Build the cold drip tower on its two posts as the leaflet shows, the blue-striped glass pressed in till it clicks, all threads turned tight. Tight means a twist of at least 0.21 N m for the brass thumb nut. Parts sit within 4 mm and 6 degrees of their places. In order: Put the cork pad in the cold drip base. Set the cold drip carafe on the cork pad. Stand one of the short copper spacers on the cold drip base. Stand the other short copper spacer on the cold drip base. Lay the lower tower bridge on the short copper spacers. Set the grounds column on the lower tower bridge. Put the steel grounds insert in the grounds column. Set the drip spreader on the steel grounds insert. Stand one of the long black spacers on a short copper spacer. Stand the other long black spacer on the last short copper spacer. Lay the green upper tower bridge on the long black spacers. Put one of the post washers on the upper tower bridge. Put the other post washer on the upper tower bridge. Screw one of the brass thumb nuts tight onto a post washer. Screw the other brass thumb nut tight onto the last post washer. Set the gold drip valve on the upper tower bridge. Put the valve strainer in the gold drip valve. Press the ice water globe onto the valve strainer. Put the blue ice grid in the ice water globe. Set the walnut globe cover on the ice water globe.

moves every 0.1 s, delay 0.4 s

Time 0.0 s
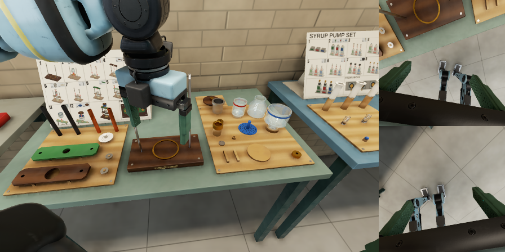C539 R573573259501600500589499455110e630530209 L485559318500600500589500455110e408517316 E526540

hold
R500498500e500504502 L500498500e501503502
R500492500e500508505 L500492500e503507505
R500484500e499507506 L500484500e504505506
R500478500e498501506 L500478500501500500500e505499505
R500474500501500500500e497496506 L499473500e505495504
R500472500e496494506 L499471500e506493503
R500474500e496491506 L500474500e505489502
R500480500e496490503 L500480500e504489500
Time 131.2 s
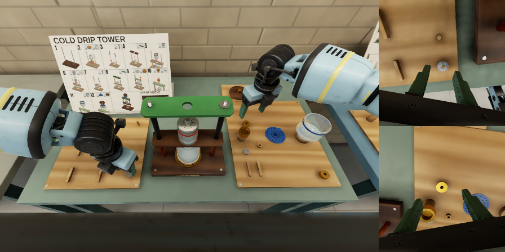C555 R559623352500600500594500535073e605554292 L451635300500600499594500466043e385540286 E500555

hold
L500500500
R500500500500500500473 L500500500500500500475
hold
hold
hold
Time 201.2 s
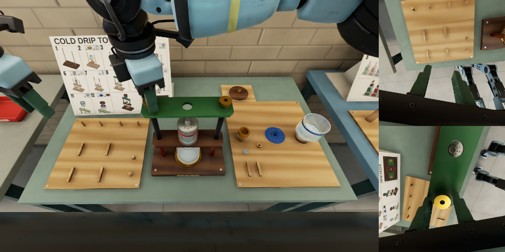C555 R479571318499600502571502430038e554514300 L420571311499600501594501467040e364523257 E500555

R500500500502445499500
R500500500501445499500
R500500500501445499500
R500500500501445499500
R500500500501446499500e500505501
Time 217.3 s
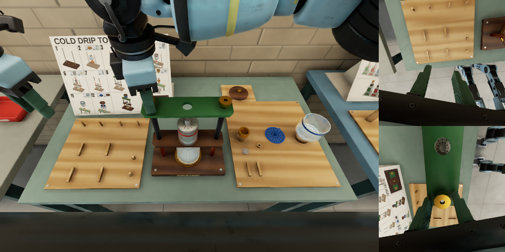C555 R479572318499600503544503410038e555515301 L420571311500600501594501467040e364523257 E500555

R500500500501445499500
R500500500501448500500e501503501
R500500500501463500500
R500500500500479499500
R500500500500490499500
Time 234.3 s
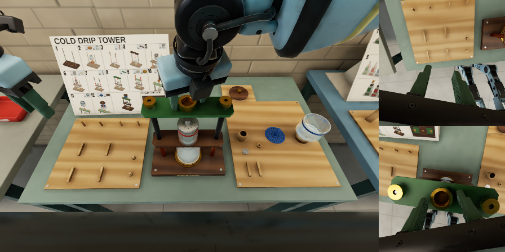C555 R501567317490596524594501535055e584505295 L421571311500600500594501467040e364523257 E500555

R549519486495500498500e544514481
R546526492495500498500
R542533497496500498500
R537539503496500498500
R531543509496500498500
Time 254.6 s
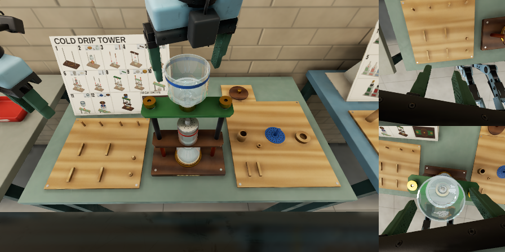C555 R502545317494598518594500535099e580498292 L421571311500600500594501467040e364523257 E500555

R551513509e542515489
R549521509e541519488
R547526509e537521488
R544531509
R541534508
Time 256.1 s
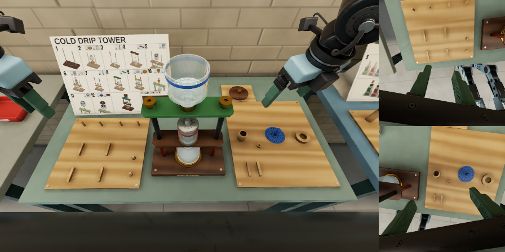C555 R564584330494598517594500535099e628527274 L420572311500600501594501467040e364523257 E500555

R529542510
R527538508
R521528506
R514518503
R507508501
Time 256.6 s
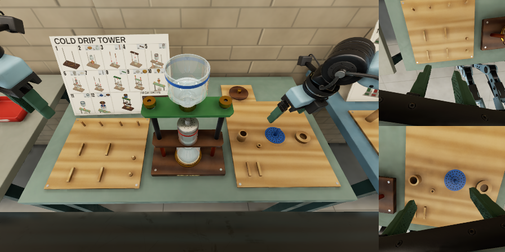C555 R579609336494599516594500534099e631537271 L421572311500600501594501467040e364523257 E500555

hold
hold
R500509502500500500460
R499518503500500500460
R498524504499500500460
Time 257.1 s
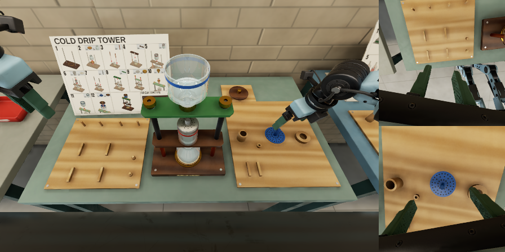C555 R586618337494598516594500534099e632540269 L421571311500600501594501467040e364523257 E500555

R498524505500500500460
R499523504500500500473
R499520503
R499516503
R499512502e495502506
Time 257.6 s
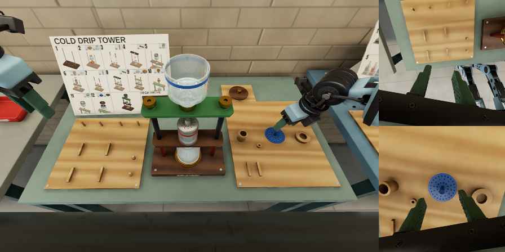C555 R585627339494599516594500534046e630544272 L421572311499600500594501467040e364523257 E500555

R499507501
hold
hold
hold
R500499500500500500466
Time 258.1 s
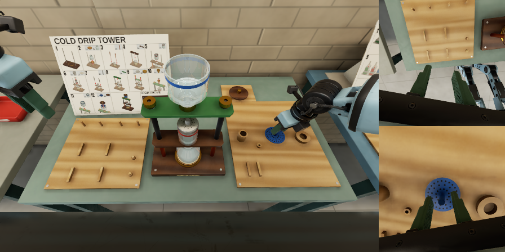C555 R585635340494599516594500535034e627547275 L421572311499600500594501467040e364523257 E500555

hold
R500500500
hold
hold
hold
R500493500
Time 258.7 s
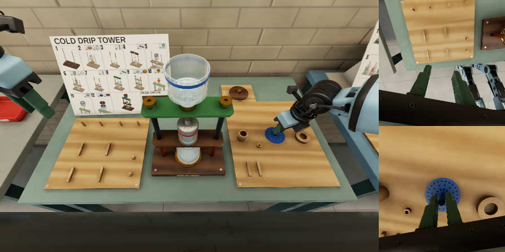C555 R585635340494599516594500535011e627547275 L421572311499600501594501467040e364523257 E500555

R499480500
R495466500
R488456498
R482450496
R479449495
R477451494e496479504
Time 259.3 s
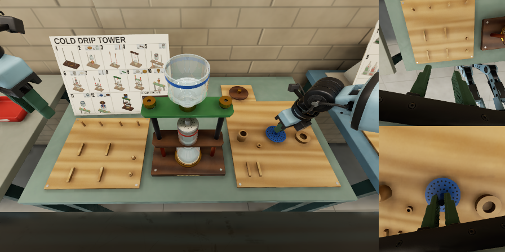C555 R584629340494599516594500534011e628544274 L420572311499600500594501467040e364523257 E500555

R474453493e494476505
R472453493e492480507
R471453493e490479508
R471457491500500499500
R470454492
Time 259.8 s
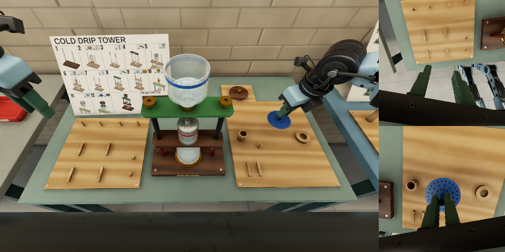C555 R574602338494599516594500534011e628532274 L420571311499600500594501467040e364523257 E500555

R470457491
R469456491
R468457491e478475511
R467457492e478474509
R467457492500499500500e475474509
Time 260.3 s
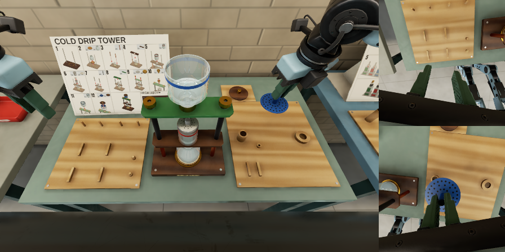C555 R558577334495598517594499534011e621522279 L421572311499600500594501467040e364524257 E500555

R467458491
R465459491
R463463491
R458468490
R454476488e461479507
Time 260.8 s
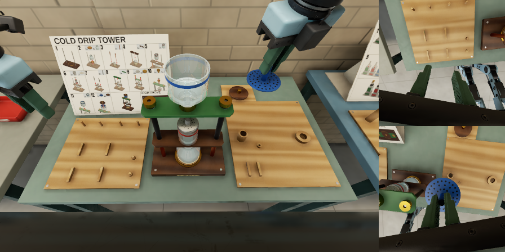C555 R540553329495598517594499535011e608508284 L421572311499600501594501467040e364523257 E500555

R451485487e460482506
R451494486e460487506
R458500487e466492505
R469502490
R482503494
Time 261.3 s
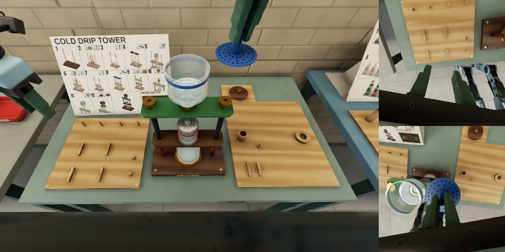C555 R517536323495598517594499535011e588496288 L421572311499600500594501467040e364523257 E500555

R493502498
hold
hold
hold
R500501500
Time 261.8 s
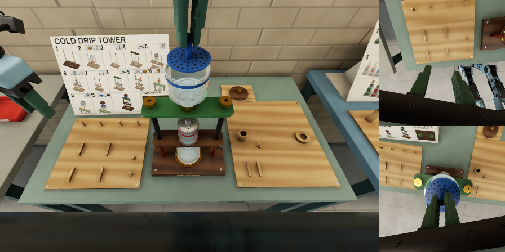C555 R500536318495598517594499535011e576494290 L421572311499600500594501467040e364523257 E500555

R501503501
R501505501
R501506501
R500506501500500501500
R500505500
R500505500
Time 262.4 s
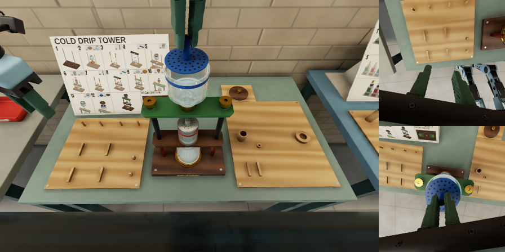C555 R500537318495598517594499535011e577495291 L421572311500600501594501467040e364523257 E500555

R500505500
R500505500
R500505500
R500504500
R500502500
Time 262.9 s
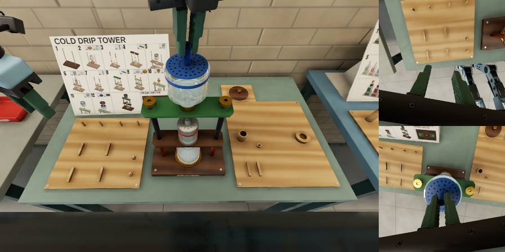C555 R500540318494598517594500535011e577496291 L420572311499600500594501467040e364523257 E500555

hold
hold
R500501500
R500509500
R500518500
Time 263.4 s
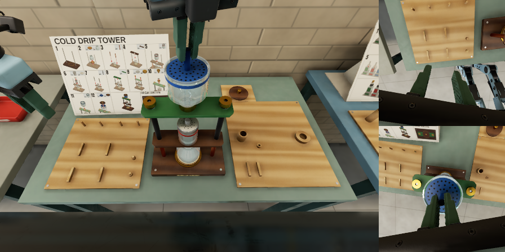C555 R500542318494598517594500535011e578497292 L420572311499600500594501467040e364523257 E500555

R500522500
R500522500
R500518500
R500511500
R500505500
hold
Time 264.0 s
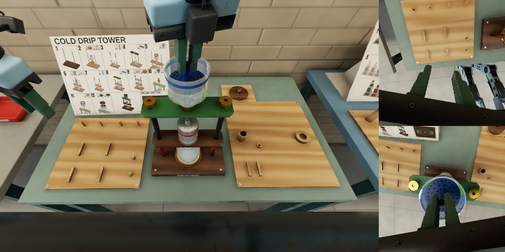C555 R500551318494598517594500535011e578501294 L421572311499600500594501467040e364523257 E500555

hold
hold
R500500500500500500510
hold
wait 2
R500498500
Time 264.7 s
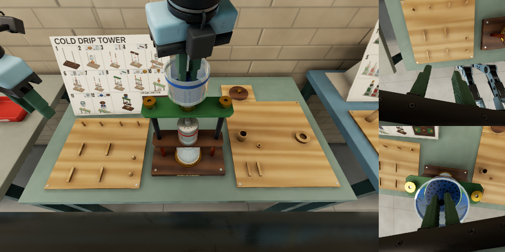C555 R500554318494598517594500535011e579502295 L421572311499600500594501467040e364523257 E500555

R500487500
R501475501
R504469505501501500500
R509471512501502500500
R518482524502503500500e508495495
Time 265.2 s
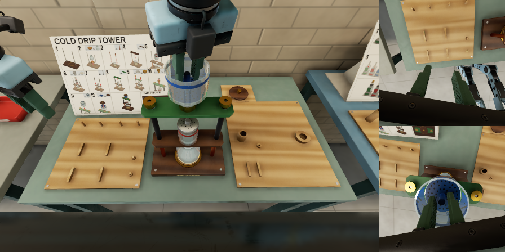C555 R500552318494598517594500535021e579502294 L421572311499600500594501467040e364523257 E500555

R527496535503504500500e514502498
R532509540503504500500e518510501
R532519540503504500500
R531527538503504500500
R529531535503505500500
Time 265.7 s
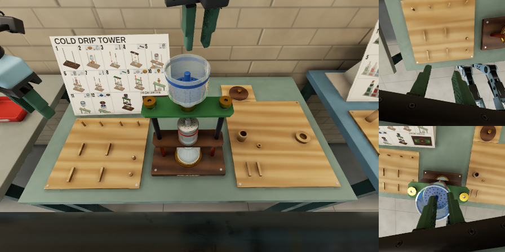C555 R509541330494598521595499530021e582499292 L421572311500600501594501467040e364524257 E500555

R527536531503505500500
R526540529504504500500
R524542527504504501500
R522543526504504501500e510520503
R521544526503505500500
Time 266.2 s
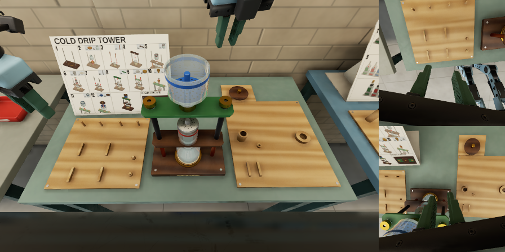C555 R524555348496597525597498523021e591509294 L421572311500600501594501467040e364523257 E500555

R521543525503505500500
R521543527504504501500
R522543528504504501500
R522542529503504501500
R522540529503504501500
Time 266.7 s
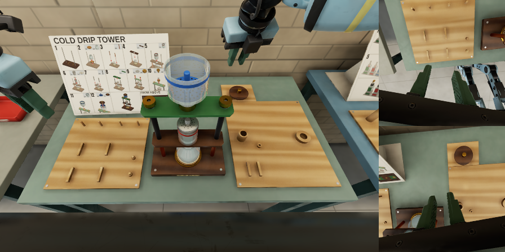C555 R537578362498595531599497514021e596521296 L421571310500600501594501467040e364523257 E500555

R522541529504504501500
R522541528504504501500
R522541527504504501500
R520539524504504501500
R515531518503503501500
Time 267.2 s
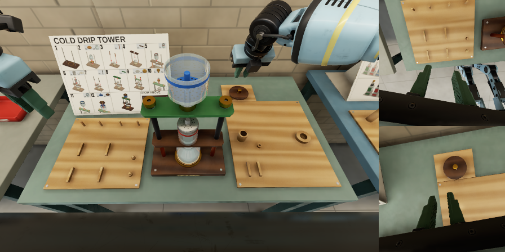C555 R549602378499593537600498507021e596535298 L421571310499600501594501467040e364523257 E500555

R510521512502502501500
R504510506501501500500
hold
hold
hold
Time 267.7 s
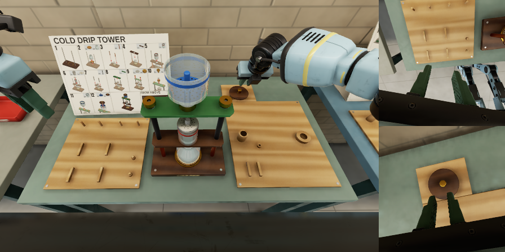C555 R559620389500591542600500501021e591548300 L420571310499600501594501467040e364523257 E500555

R500500500500500500519
hold
hold
hold
R500505502
R500512506
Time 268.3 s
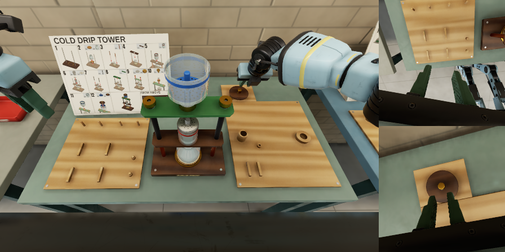C555 R559621390500591542600499501028e590549300 L421571310499600500594501467040e364523257 E500555

R499519509
R499522511501501501500
R499522511
R500519510
R499516508
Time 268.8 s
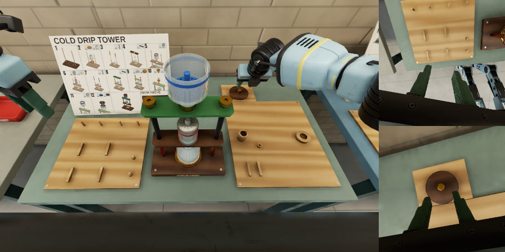C555 R559624391500591542600500501040e586553301 L420571310499600501594501467040e364523257 E500555

R500513506e469513501
R500510504e474509499
Re487505499
hold
hold
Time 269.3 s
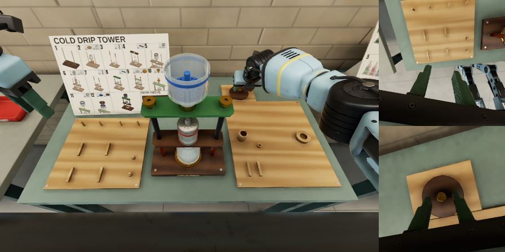C555 R559635397500591542600501500040e571562302 L421571310499600500594501467040e364523257 E500555

hold
R500500500500500500460
hold
hold
hold
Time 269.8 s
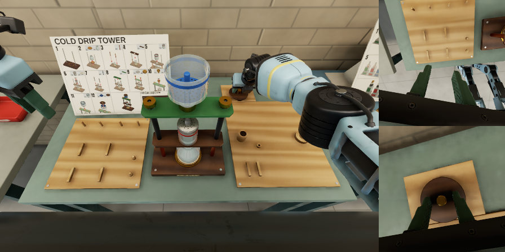C555 R559637398500591543600500500040e568564302 L421572311499600500594501467040e364524257 E500555

hold
hold
R500493500
R500481500500499500500
R498468497500498500500
R494459491499496500500
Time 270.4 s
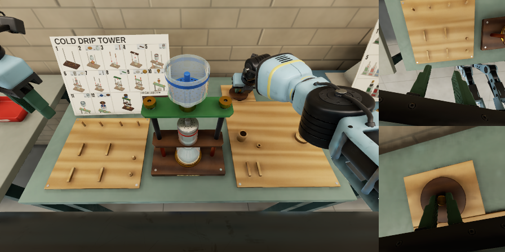C555 R559637398500591543600500500016e568564302 L421572311499600500594501467040e364524257 E500555

R491456486499495500500
R487454482499495500500
R484455478499494500500
R482455477499494500500
R481456476499494500500e516469494
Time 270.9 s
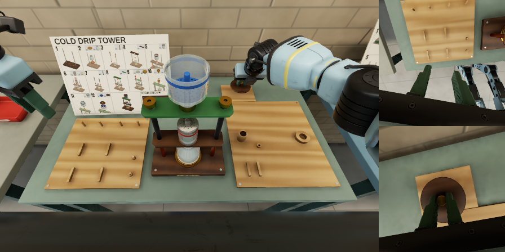C555 R556620394498591542600500505016e584550302 L420572311500600500594501467040e364524257 E500555

R480457475499494500500
R480458474499494500500
R480458473500494500500
R479458473500494500500
R479459473499494500500
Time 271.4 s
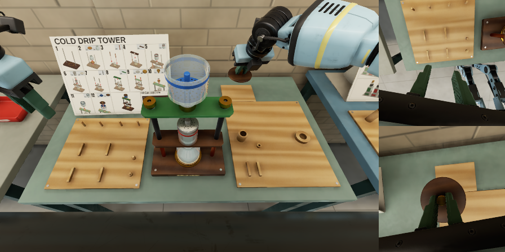C555 R547596381494591541599500515016e596533298 L420572311500600500594501467040e364524257 E500555

R479459473499495500500
R479459472499495500500
R478460471500494500500e500477493
R478461471500494500500e497475493
R478461471500494500500
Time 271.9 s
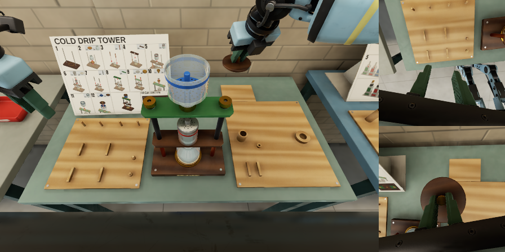C555 R536574367490591540597500525016e600521294 L420572311500600500594501467040e364523257 E500555

R478463470499494500500
R478464468500494500500
R477467466500494500500
R475471464500495500500
R472477463500495500500e488481495
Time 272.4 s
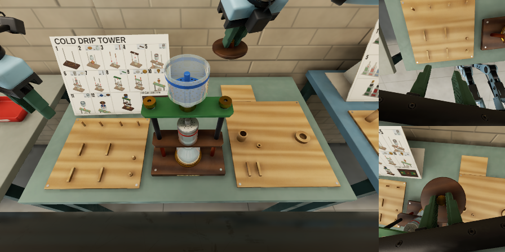C555 R524552351485591539593500536016e598509291 L421572311499600500594501467040e364523257 E500555

R470484462500494500500e486482496
R469492461500494500500e485486498
R472500465500495500500e485491500
R479504475e488495501
R487504485500498501500e492497501
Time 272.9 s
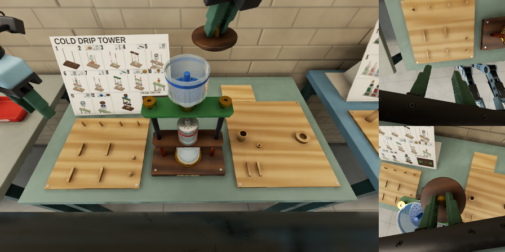C555 R509538331481591538589499546016e592499288 L421572311499600500594501467040e364523257 E500555

R494501493
R499501498
hold
hold
hold
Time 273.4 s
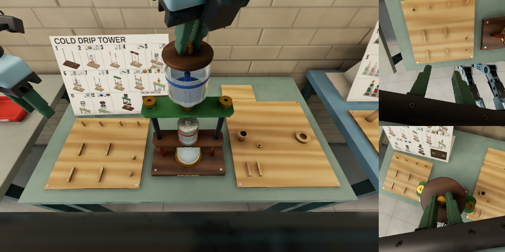C555 R500539319479590537586499550016e587496288 L421572311500600501594501467040e364523257 E500555

R500502501499500500500
R500505501
R500506500499500500500
R500505500
R501505500
R501506500
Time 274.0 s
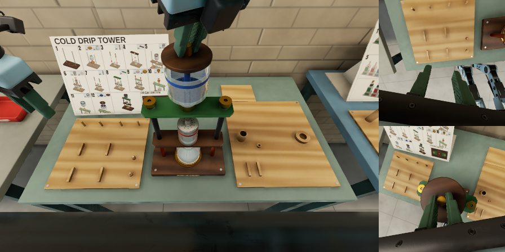C555 R500540319479591536586500551016e587496289 L421572311499600500594501467040e364523257 E500555

R500505500
R500505500
R500505500
R500504500
R500502500
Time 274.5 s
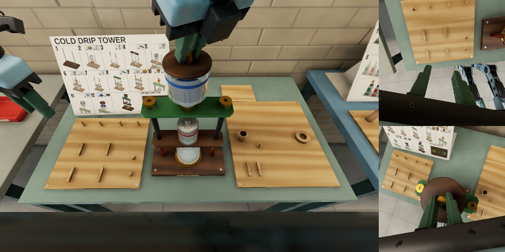C555 R500543319479591536586500550016e587498289 L420572311499600500594501467040e364523257 E500555

hold
hold
R500501500499500500517
hold
hold
hold
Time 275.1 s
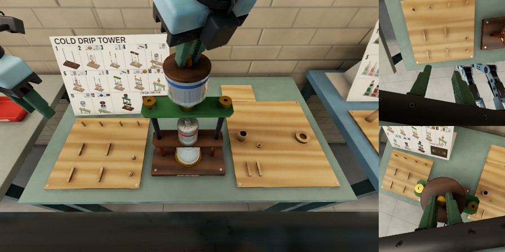C555 R500544319478591536586500551016e588498290 L420572311499600501594501467040e364523257 E500555

R500496500
R501484500
R509474499
R525470497
R540474496
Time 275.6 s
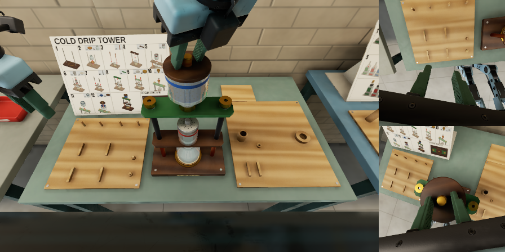C555 R500544319478591535586501550033e588498290 L421572311499600500594501467040e364523257 E500555

R549486494e543503479
R552498493e546509477
R552505493e545516478
R546507494e539517479
R534507496
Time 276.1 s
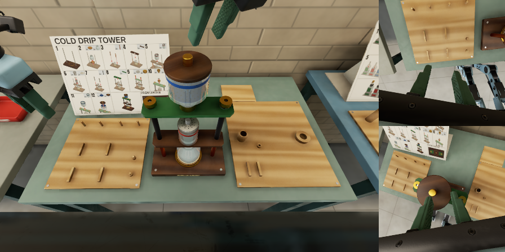C555 R512532317478591535586501551033e601497283 L421572311500600501594501467040e364524257 E500555

R521506498500500499500
R509503499
hold
R500500500
hold
